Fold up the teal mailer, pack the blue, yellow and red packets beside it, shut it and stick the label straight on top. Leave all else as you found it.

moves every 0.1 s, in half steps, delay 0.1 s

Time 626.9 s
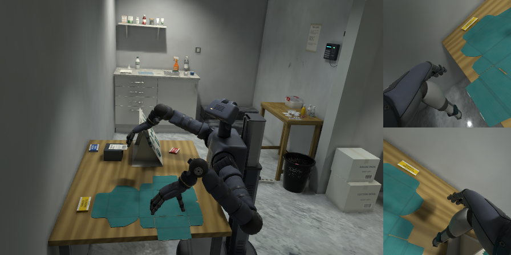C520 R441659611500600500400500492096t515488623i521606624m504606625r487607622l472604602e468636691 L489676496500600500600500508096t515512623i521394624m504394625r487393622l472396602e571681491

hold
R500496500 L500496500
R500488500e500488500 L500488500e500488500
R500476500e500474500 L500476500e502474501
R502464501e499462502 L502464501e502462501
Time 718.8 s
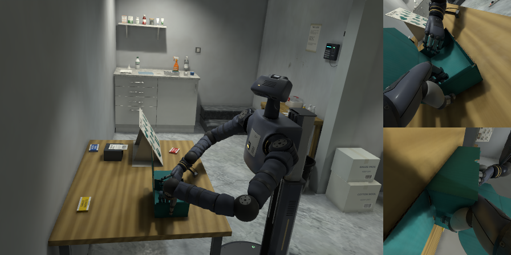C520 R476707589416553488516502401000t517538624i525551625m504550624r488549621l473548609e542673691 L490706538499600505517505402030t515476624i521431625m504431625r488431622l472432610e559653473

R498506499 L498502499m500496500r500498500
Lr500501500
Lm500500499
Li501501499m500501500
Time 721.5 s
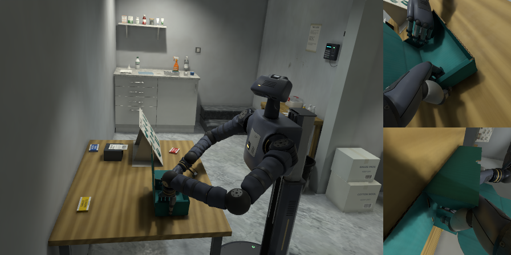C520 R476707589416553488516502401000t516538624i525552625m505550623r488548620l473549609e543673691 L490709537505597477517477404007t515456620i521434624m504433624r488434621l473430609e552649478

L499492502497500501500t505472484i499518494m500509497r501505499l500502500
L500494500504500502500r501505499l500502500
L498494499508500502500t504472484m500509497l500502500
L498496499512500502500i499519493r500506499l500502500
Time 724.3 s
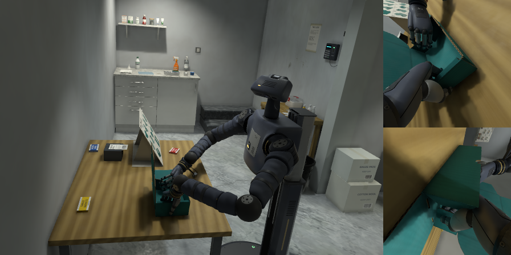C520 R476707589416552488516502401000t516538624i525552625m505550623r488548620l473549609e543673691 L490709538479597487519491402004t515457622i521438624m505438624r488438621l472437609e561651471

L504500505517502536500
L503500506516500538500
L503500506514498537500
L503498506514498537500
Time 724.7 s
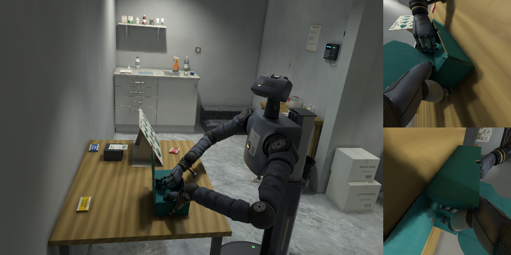C520 R476707589416552488516502401000t516538624i525552625m505550623r488548620l473549609e543673691 L490710538456590497519506402003t515457623i520439624m505438624r488437621l472436609e572653466

L503498506516496538500i500515494r500506498l501502499
L503500506517496536500m500507497l501504499
L502512505510496532500l501505499
L502528505502498526500t505465480i499512495m499505498l501505499
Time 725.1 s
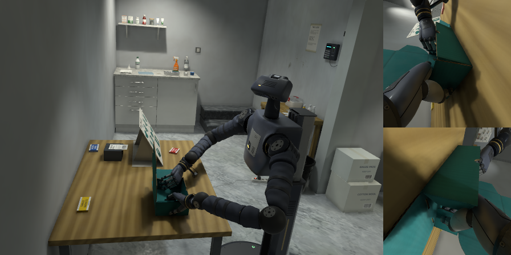C520 R476706589415551488516502401000t516538624i525552625m505549623r488547620l473549609e543673691 L490709538437577503519519404004t516459623i521441623m505438624r488436621l473433609e581656463

L502542505495498518500t505462477i499514494m500507497r500505498l500504499
Rt500529486i494483492m500495498r501499500l500499500 L500552504491500513500
L500554504492500511500
Ll500504499
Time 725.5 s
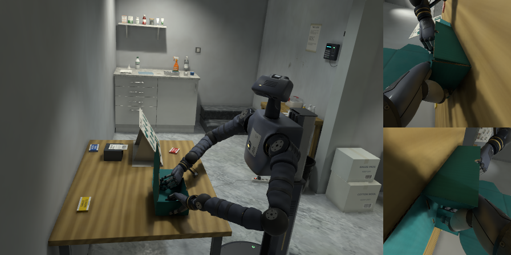C520 R476707589415551488516502401000t516538624i524553626m504550624r488547620l472548609e543674691 L491709538434575501520519404004t515459623i522441623m505438624r487436622l473433609e583658463

hold
hold
Ll499503500
hold
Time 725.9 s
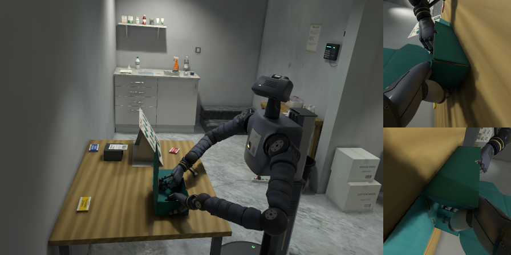C520 R476707589416552488516503401000t515539624i522553626m504550624r489548620l472548609e543673691 L491709538435576501520518404004t515459623i522441623m505438624r487436622l473432609e582658463

Ri497481491r499500500
Lt505469483i498511495m500506497r500505499
Lt502487495i499504498m500502499r500502500l500501500
Rr501498500 Lt500501500i500499500m500499500r500499500l500499500
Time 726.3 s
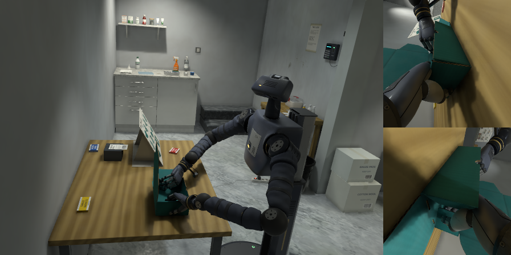C520 R476707589416552488516503401000t515539623i521553626m504550624r488548620l472548609e543673691 L491709538435576501520519404004t515459623i522441623m505438624r487435622l473432610e582658463

Lt500502500i501498500m500498500r500498500l500498500
Lt501502499i501496500m500496500r500496500l500496500
Lt500500499
Li500500501m500499500r500500499l500500499
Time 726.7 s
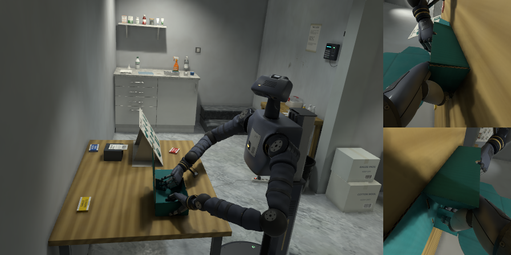C520 R476708589416553488515503401000t515539623i521553625m504550624r488548621l472548609e543673691 L490710540434575501520519404014t514466624i522438623m505435624r487433622l473429610e583660464

R497504494 Lt502497499i500503500m500502500l500502500
L503544490i500503500r500502500
L503546490t502496499
L502550492t502495499
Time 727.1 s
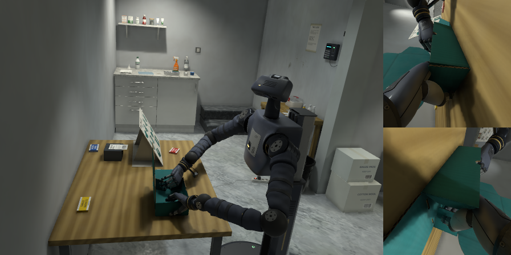C520 R476708589416553488515503401000t515539623i521553625m504550624r488548621l472548609e542673691 L490710540433574502519519404013t514466624i522440624m505437624r487434622l473430610e583660464

hold
Rt501528487l499500500 L503546490493502510500t502494499
R497504496 L506526494493502505500t502494498
L506500497493502501500
Rl502500499 L502478496496504491500t502494498
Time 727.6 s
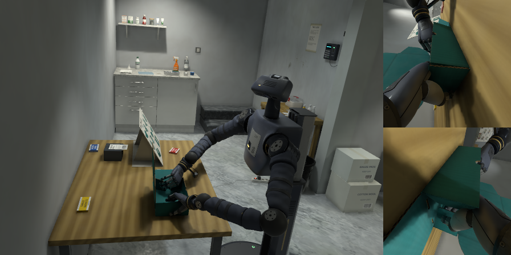C520 R476708589416553488515503401000t515539623i521553625m504550624r488548621l471548609e543673691 L491710540435576501519518403012t514465624i522440624m505437624r487434622l473430610e583660464

L496458498500506479500t502494498
L495452502502506471500
Rt500527487l499500500 L495458502503506465500
Rl500501500 L495460502500506462500
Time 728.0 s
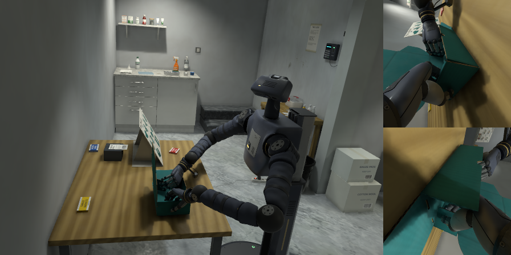C520 R476707589416553488516503401000t515539623i521553626m504550624r488548621l473548608e543673691 L491704539448585502519513403010t516463623i522440623m505437624r487434622l473430610e578654463

L495460502498506461500t500496499e450472512
L495462502500504462500t499496499
L493464501502502462500
L494466499502502462500t499497499
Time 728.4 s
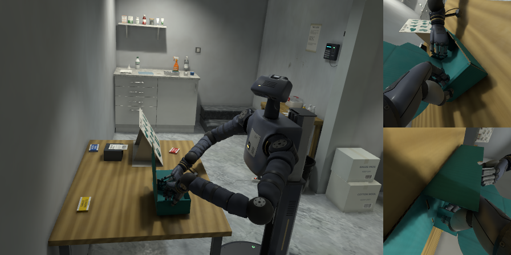C520 R476707589416553488516502401000t515539623i521553626m504550624r488548621l473549608e543674691 L491696539473596503518508402009t516463623i522440624m505437624r487434622l473430610e568648465

L496470495502504462500
L497480496502502476500t499503500i499500500
L498492499500500491500t500509502i499497501m500499501l499501500
Lt500510502i499496501
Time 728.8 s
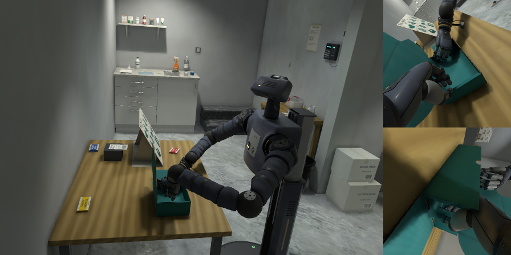C520 R476708589416553488516503401000t515539623i521553625m504550624r488548621l473549608e543674691 L491690539497600505518506402007t515461622i522440624m505437624r487434622l473430610e560646469

Lt500508502i500496502m499498501
Rt500526488i499482492m501493496r500497498 Li500497501l500501500
hold
L501502498
